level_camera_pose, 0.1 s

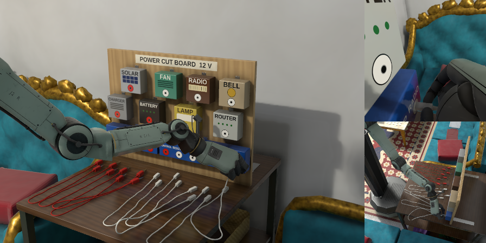R 170 618 1368, 38 77 52, 82 -2 -58, 0, tips 20 45 127, 24 69 131, 8 54 75, -14 52 68. Base. Camera 694, 0 31 95, 100 1 0
R543654592538577552582498442000t500500500i500500500m500500500r500500500 B500500500

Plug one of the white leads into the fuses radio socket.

R544654595539576551581498442000t506523487i506476484m500500499
